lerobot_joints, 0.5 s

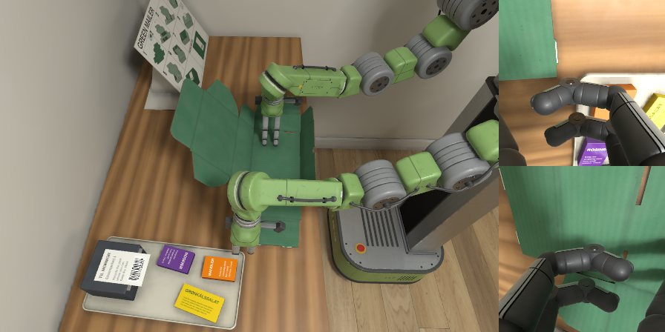R joints -18 15 54 39 100 146 42, 573 -125 32, 1 -36 -93, 0 93 -36, 66, tips 18 25 94, 18 106 126, -18 105 127, -18 22 98. L joints 12 36 24 51 124 132 25, 647 345 36, 7 14 -99, 5 99 14, 64, tips 18 -25 94, 18 -105 127, -18 -104 128, -18 -22 97. Torso joints 617. Base. Camera 625 634 867, 1 -55 -83, -100 -2 0
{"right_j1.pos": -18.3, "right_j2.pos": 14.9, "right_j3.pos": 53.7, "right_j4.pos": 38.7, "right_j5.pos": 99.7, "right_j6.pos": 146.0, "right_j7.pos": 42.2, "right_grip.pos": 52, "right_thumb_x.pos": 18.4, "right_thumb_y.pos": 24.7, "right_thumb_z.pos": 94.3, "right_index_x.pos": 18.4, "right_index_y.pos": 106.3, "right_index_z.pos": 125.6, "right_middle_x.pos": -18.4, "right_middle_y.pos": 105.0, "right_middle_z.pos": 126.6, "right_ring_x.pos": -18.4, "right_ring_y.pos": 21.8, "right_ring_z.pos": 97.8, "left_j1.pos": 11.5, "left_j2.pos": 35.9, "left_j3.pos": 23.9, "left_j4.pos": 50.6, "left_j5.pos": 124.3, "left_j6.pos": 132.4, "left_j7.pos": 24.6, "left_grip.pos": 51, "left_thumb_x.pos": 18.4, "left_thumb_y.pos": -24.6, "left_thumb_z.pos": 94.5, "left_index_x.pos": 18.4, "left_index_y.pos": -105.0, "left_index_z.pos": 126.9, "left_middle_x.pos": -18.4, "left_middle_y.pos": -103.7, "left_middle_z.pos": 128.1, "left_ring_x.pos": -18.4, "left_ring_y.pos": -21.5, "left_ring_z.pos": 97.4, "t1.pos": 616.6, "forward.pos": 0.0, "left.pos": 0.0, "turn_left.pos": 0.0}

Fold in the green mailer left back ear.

{"right_j1.pos": -19.2, "right_j2.pos": 15.5, "right_j3.pos": 52.3, "right_j4.pos": 37.4, "right_j5.pos": 97.8, "right_j6.pos": 145.1, "right_j7.pos": 43.2, "right_grip.pos": 40, "right_thumb_x.pos": 18.4, "right_thumb_y.pos": 24.5, "right_thumb_z.pos": 94.1, "right_index_x.pos": 18.4, "right_index_y.pos": 99.8, "right_index_z.pos": 132.0, "right_middle_x.pos": -18.4, "right_middle_y.pos": 102.5, "right_middle_z.pos": 129.0, "right_ring_x.pos": -18.4, "right_ring_y.pos": 21.6, "right_ring_z.pos": 98.3, "left_j1.pos": 9.7, "left_j2.pos": 52.8, "left_j3.pos": 8.6, "left_j4.pos": 40.5, "left_j5.pos": 136.9, "left_j6.pos": 113.0, "left_j7.pos": 39.5, "left_grip.pos": 51, "left_thumb_x.pos": 18.4, "left_thumb_y.pos": -24.6, "left_thumb_z.pos": 94.4, "left_index_x.pos": 18.4, "left_index_y.pos": -106.0, "left_index_z.pos": 125.9, "left_middle_x.pos": -18.4, "left_middle_y.pos": -104.1, "left_middle_z.pos": 127.8, "left_ring_x.pos": -18.4, "left_ring_y.pos": -21.4, "left_ring_z.pos": 97.4, "t1.pos": 616.1, "forward.pos": 0.1, "left.pos": 0.1, "turn_left.pos": 0.0}
